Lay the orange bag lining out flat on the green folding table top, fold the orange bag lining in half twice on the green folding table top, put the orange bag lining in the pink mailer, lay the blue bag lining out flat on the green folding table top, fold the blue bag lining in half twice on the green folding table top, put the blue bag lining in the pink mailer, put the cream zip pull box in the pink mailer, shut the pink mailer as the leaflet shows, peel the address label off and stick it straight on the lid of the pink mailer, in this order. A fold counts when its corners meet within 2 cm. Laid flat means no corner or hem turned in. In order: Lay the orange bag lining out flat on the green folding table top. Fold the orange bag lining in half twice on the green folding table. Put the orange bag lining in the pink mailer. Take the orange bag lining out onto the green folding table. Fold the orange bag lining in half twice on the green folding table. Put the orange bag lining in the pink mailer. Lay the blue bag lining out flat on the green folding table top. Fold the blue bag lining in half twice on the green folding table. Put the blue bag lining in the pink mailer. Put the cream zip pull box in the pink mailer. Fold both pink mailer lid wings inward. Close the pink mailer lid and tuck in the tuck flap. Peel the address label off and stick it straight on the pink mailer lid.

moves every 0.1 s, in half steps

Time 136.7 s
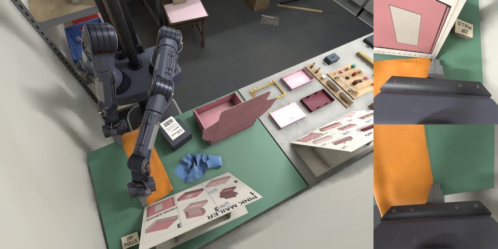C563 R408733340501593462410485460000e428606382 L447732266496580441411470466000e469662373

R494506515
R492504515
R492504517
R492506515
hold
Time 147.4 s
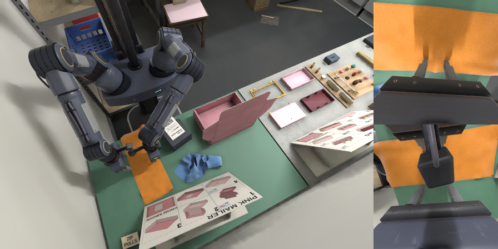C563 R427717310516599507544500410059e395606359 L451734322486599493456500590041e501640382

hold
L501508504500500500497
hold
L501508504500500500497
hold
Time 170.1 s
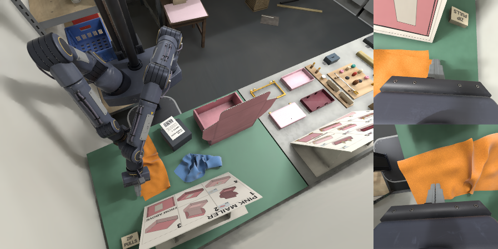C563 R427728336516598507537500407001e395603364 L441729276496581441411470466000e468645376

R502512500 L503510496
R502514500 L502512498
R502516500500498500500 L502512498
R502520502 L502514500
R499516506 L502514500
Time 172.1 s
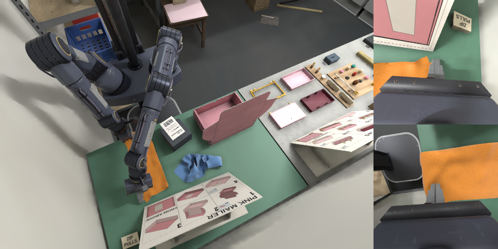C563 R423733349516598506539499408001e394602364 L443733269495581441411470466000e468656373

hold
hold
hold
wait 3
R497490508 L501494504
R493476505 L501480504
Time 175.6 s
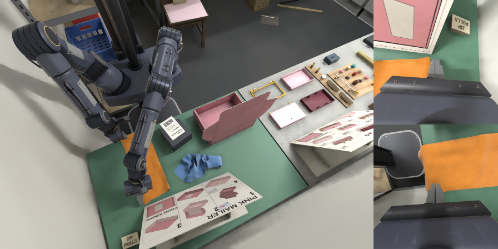C563 R416725345516598507540500408001e386597370 L443730268496581442411470465000e467658373

L498480502
L500490502
hold
hold
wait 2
R502500502500500500540 L501474506500502500540
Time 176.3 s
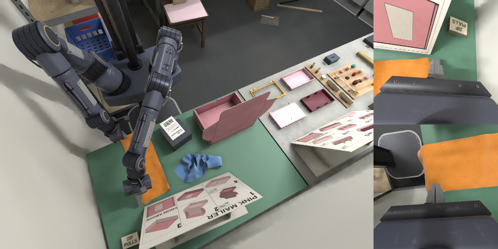C563 R416725345516598507540500408001e386597370 L443729268496581441411470466000e467656373

R500498498500500500540 L506454515500508498540
R499496490500498500540 L519452539503528490540
R499494482500498500540 L531468565508548483540
R499494478500498500535 L538476578509558479540
R497492477 L539480582511560477540
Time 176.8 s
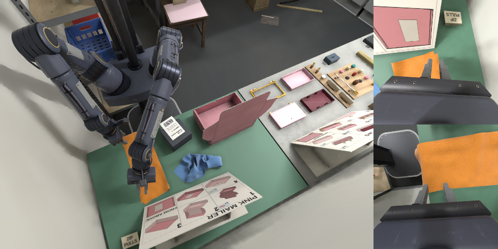C563 R416724342516598508541500409046e386598369 L448720279488584447402481492025e480640378

R497492477500498500500 L539482584511562477527e587464528
R497494475 L539482584511562477500e583472530
R500494474498496502500 L537482584511562477500
R504494470 L531486583511562477500
R516496458500498500500 L515500585513564480500
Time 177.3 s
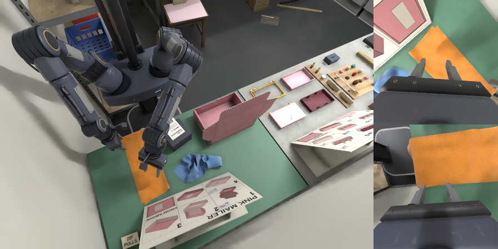C563 R416722334515599507543500410052e386599367 L457715300481591464410500544052e499631386

R528500443 L497516582515562482500
R538502429 L481528582519562482500
R545504423e541536463 L471532581519560482500
R544504429 L469532575516556486500
R536502442 L475526561514546488500
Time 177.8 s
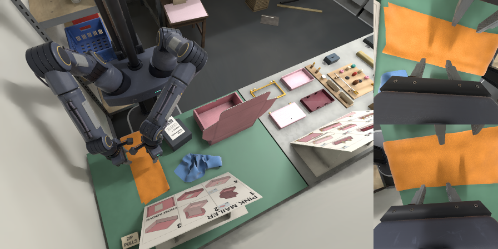C563 R425723317515598508543501410052e394607359 L452722320482598487446502584052e502631387

R521500465 L487514539509528493500
L494504515
hold
hold
hold
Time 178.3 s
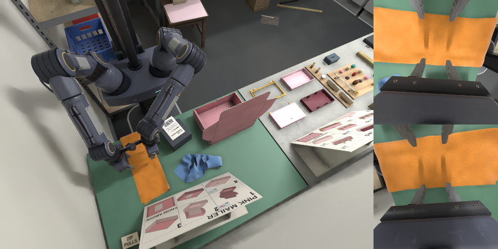C563 R428724312516598508543500410052e396609357 L451724324484598493457500590052e501632386

hold
R505514505 L494516501
R509530507 L490530499
R509534507 L490536499
R505528505 L494530499
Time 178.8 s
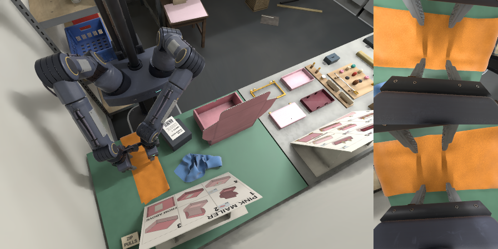C563 R429729313516598508543501410052e397611355 L449730324484598493457500590052e500635384

R503526505 L498526502
R501524504 L500522502
R500516502 L502514502
L500506502
R500500502
hold
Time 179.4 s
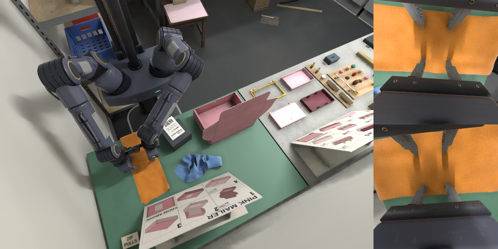C563 R430733313516598508543500410052e398614352 L449734324484598493457500590052e499638383

hold
R500502502 L502502500
L506504497
R499504504 L506506497
R501504504500500500497 L504506499500500500497
R499506504 L502508500
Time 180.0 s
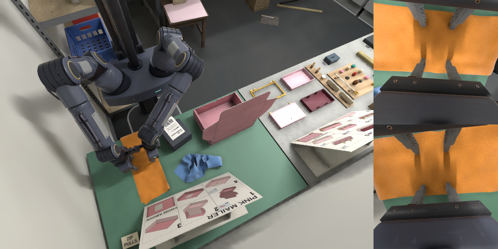C563 R430733313516598507543500410052e398614352 L449734323484598493457500590052e499638383

hold
hold
R500506502500500500497 L502506502500500500497
hold
R499504504500500500497 L502506502500500500497
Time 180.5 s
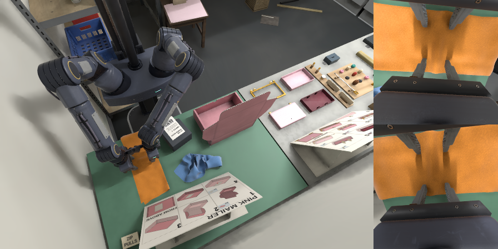C563 R430733313516598507543500410044e398614352 L449734323484598492457500590045e499638383

hold
R500504502500500500497 L502508502500500498497
hold
R500506502 L501506504500502500497
hold
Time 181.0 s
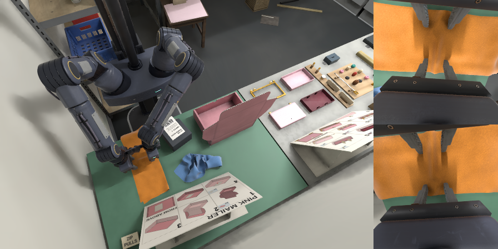C563 R430733313516598507543500410041e398614352 L449734323484598493458500591039e499638382

R500504502500500500497 L502506502500500500497
hold
R499506504500500500497 L500508502500500500497
hold
R500504502500500500497 L502506502500500500497
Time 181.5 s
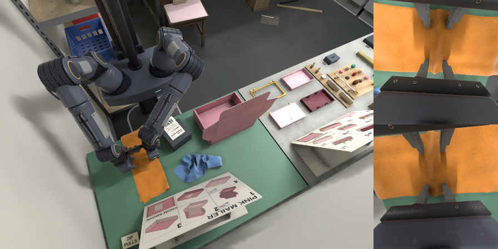C563 R430733313516598507543500410033e398614352 L449734323484598493458500591031e499638383

hold
R502506502500500500497 L502506502500500500497
hold
R499504504500500500497 L499508504
hold
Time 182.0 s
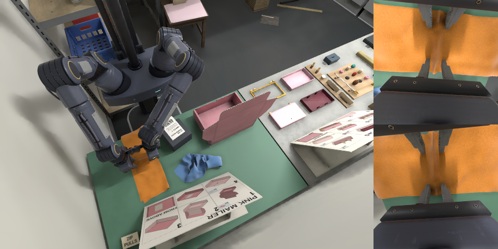C563 R430733313516598507543500410028e398614352 L449734323484598492458500591029e499638383

R500506502500500500497 L501506504500500498497
hold
R500506502502500500497 L502508502500500500497
R500504502
R499504504500500500497 L502508502500500500497
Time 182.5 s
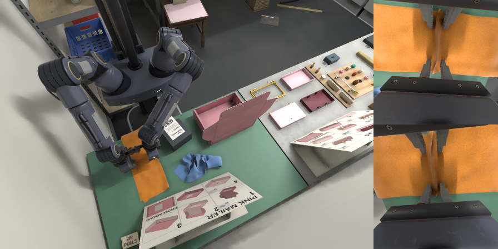C563 R430733313516598508543500410020e398614352 L449734323484598492458500591021e499638383

R499506504
R499506504500500500497 L501506504500500500497
hold
R499506504500500500497 L502506502500500500497
L502508502
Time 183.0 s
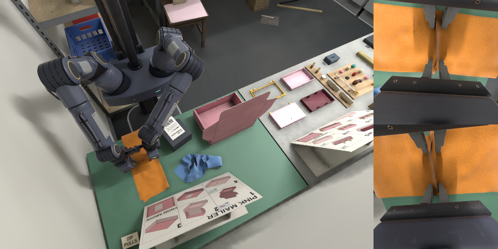C563 R430733313516598507543499410015e398614352 L449734323484598492457500591016e499638383

R499506504502500500497 L502508502500500498497
hold
R500504502500500500497 L501506504500500500497
hold
R499506504500500500497 L502508502500500500497
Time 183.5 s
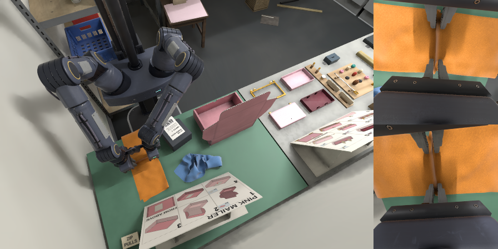C563 R430733313516598507543500410004e398614352 L449734323484598492457500590006e499638383

hold
R500506502500500500497 L501506504500500500497
hold
L501508504
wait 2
R500482502500500500507 L499484506
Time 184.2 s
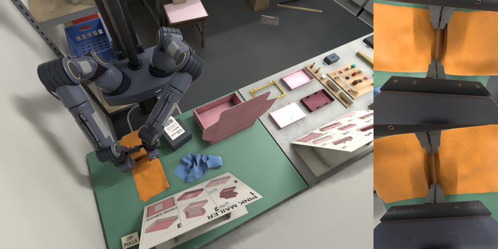C563 R430733313516598507543500410002e398614352 L449733323484598492457500590002e499638383

R500458502 L497460506
R500438502 L495436503
R502432502498500500500 L495428503498500498500
R504424499494500497500 L498422500494500497500
R505422495492500497500 L501420496492500497500
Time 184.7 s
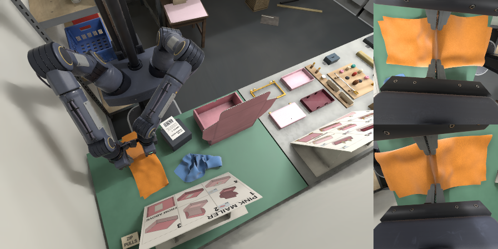C563 R430717312517598505543497410002e394606359 L449717323485598490457503590002e499629387

R505414493488500496500 L503414492489500494500
R505414491487500494500 L505414491487500494500
R505412491487500492500 L505412491485500494500
R506412489487500492500e478470543 L508412489485500492500
R511418481485500494500 L511416481485500492500
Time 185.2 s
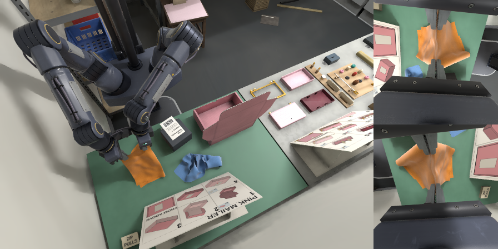C563 R432694309523597493542484411002e387597371 L450694320491597478458517589002e498617395

R516426474483500494500 L514426474483500492500e496480516
R521444463483500492500 L519444462483500492500
R523458453483500492500 L522458455483500494500
R526470447483500492500 L523470449483500492500
R527476447483500492500 L526474447483500492500
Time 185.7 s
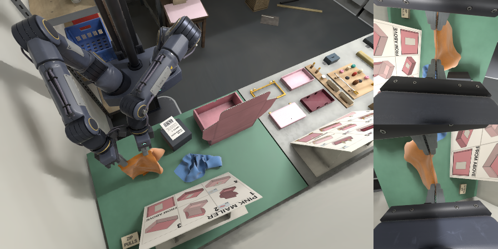C563 R437682298529593479541468414002e386595374 L455682308498593464460532586002e496614397

R525478449483500492500 L523476449483500492500
R522478455485500494500 L525478453485500494500
R516486474490500497500 L514488474490500497500
L507494491
R500498502
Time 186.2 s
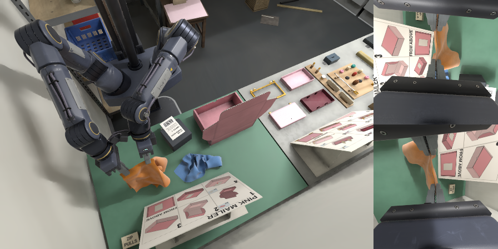C563 R441679290533590472539460417002e388597371 L459679300501590456461541583002e494615395

hold
R500498502
hold
hold
hold
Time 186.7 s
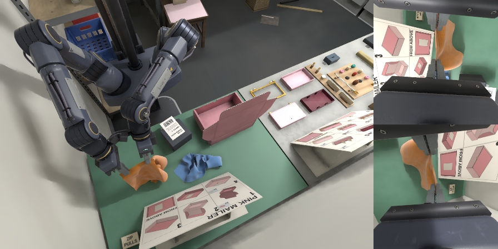C563 R441679290533590472539460417002e388597371 L459679300501590456461541583002e494615395

hold
hold
hold
hold
hold
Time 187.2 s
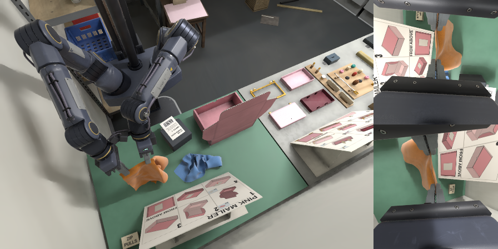C563 R441679290533590472539460417002e388597371 L459679300501590456461541583002e494615395

hold
hold
hold
hold
hold
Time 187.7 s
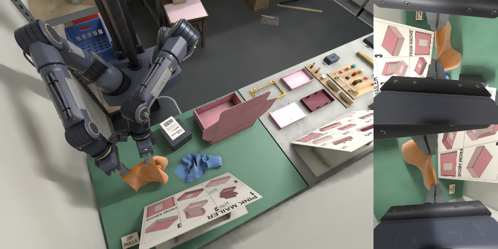C563 R441679290533590472539460417002e388597371 L459679300501590456461541583002e494615395

hold
hold
hold
hold
hold
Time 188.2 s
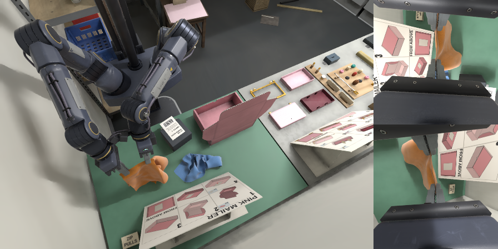C563 R441679290533590472539460417002e388597371 L459679300501590456461541583002e494615395

hold
hold
B500502494
B499507480
B498514461
B498520446
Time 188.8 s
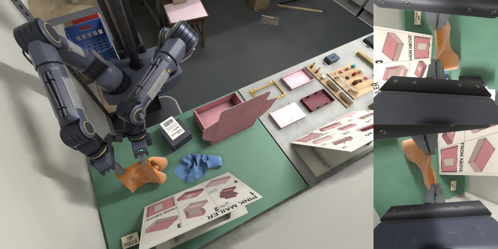C563 R434679290531590470535460415002e386597375 L453679299499590456466541585002e493615392

B498522440
B498521441
B498517452
B499511468
hold
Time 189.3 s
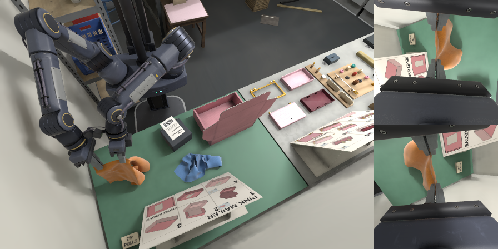C563 R414679295525590465519460411002e381597386 L435679301491590457481541589002e490615385

hold
hold
hold
hold
hold
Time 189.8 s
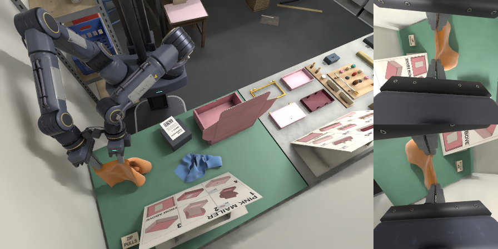C563 R414679295525590465519460410002e381597387 L434679301491590457481541589002e490615385

hold
hold
R503498506500502500500 L502498504500502500500
R507492527504514500500 L508494515502514500500
R515488551508528499500 L513488529502528500500
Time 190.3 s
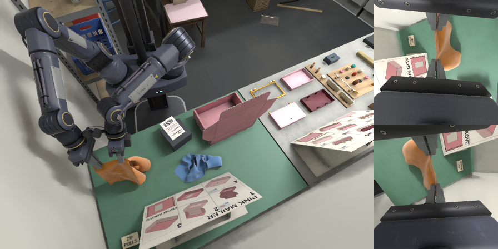C563 R414679297524591465516461409002e382596388 L434679301490590458485540590002e492615385

R521482568512538499500 L518484536504538500500
R521484572514542499500 L518482540504542500500
R521484572514544499500 L520484540506544499500
R521484574514542499500 L518484542506542499500
R522486576514542499500 L518486542506542499500
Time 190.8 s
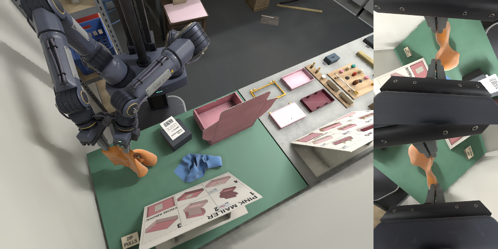C563 R420675314513594468481471406002e386590401 L439675311477592467518537591002e504614389

R522488576512544499500 L516488543504544500500
R523492574512544497500 L514492543504544500500
R523494570510542497500 L511496545504542498500
R521498570508542495500e512492537 L507500546506542497500
R523502572508542495500 L505502546506542497500
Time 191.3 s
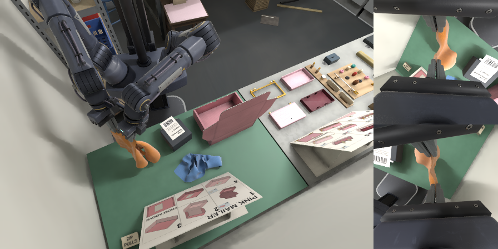C563 R425673333505596474446480418002e388586412 L442673322468593482552533579002e513615391

R523504570508542495500 L503504546504540498500
R523506570506542495500 L503506548504542496500
R523506568506542495500 L503506548504542496500e518516496
R523508568506542495500 L503508548504540498500
R522508564504538496500 L504508544504538498500
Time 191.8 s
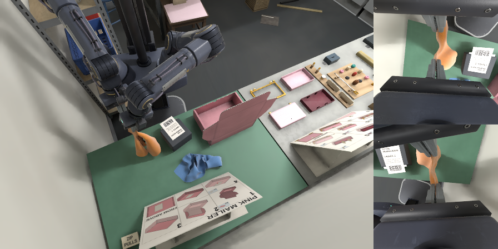C563 R431675350500598478419487443002e389585421 L443675334467594497578529555002e518618391

R520510558504534496500 L500510540504534498500
R503520532504522496500 L490522521502522498500
R485536508 L482538502
R475546492502502498500 L477546490
R475548490502500496500 L475548490
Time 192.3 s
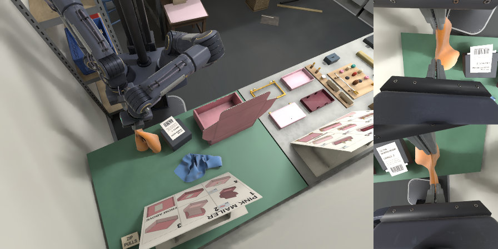C563 R431682357499598480410490457002e390585422 L441683337468595504587527542002e517622388

R475546490 L473546491
R471546489 L473546489
R468548485502500498500 L468548485
R464550485502500496500 L464550483
R460552484 L460552482
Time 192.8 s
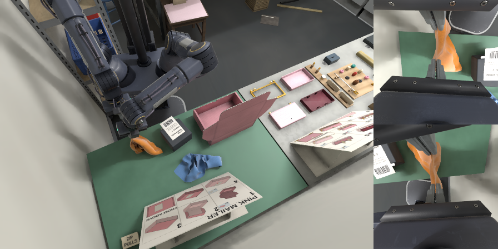C563 R424695353502598482410494457002e393586415 L433695334468595504587527542002e511628381

R454554482500500496500 L456554480
R454554480502500496500 L454554480
R454552479 L454552480
R454552480502500498500 L454552480
R454552480502500496500 L454552480
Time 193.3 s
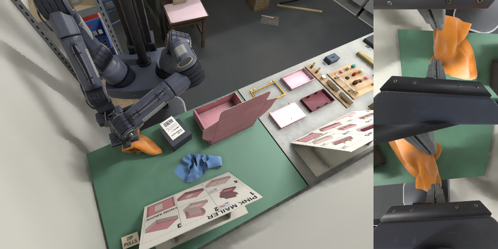C563 R412710347504598483410497457002e393590402 L421710328468595504587527542002e500637373

R454552480 L454552478
R454550480500500498500 L454550480
R454546480500500498500 L456548480e452548481
R454542480502500498500 L456544480
R456536480 L456536480
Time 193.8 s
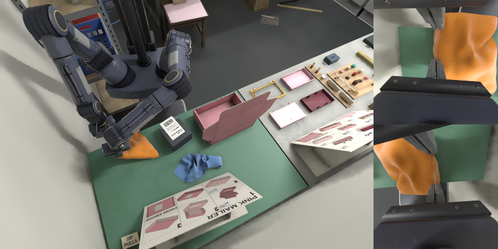C563 R400723342507599484410499456002e387596387 L409723322468595504587527542002e487649368

R458530480 L458528482
R458526482 L458524482
R462520484 L462522484
R477512490 L475512490
R492504499
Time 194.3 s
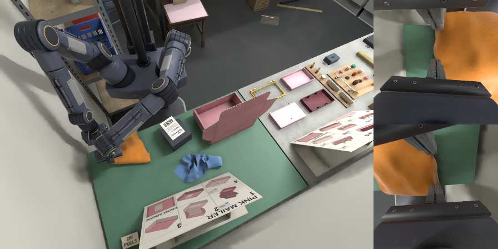C563 R390729337507599485410500457002e380601380 L399730318468595504587527542002e474656367

R500498502 L502498502
hold
L502498502
hold
hold
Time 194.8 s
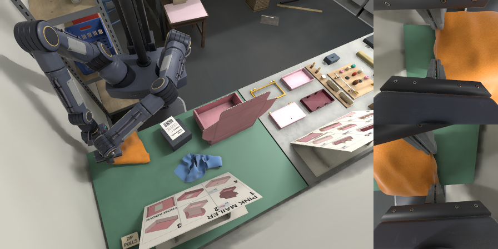C563 R390729337507599485410500457002e380601380 L399729318468595504587527542002e474656367

hold
R502496502
L500496502
Re503506508 Le500508500
Re502510516 Le500514502
Re500514522 Le502516502
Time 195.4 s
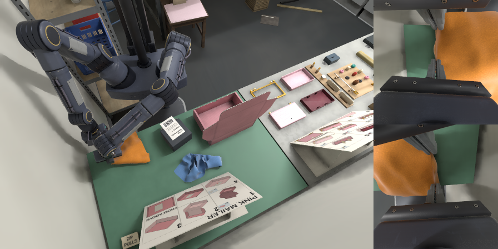C563 R390729337507599484410500457002e380602382 L399729317468595504586528542002e474658367

Re499514526 Le500516502
Re497518528 Le500518504
Re495520533 Le500522504
Re495522533 L502496502e498522504
Re495524533 Le498524504
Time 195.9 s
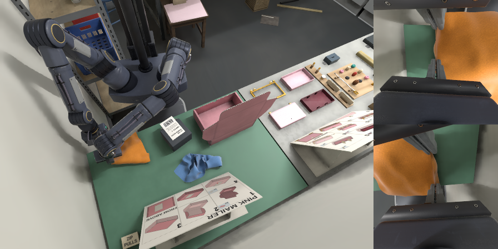C563 R390729337507599484410500457002e379606390 L399729317468595504586528542002e475662368

Re493526533 Le498524504
Re493528533 Le496524504
Re493526529 L500498502e496522504
Re492526525 Le496522504
Re494520519 L502500502e498518502
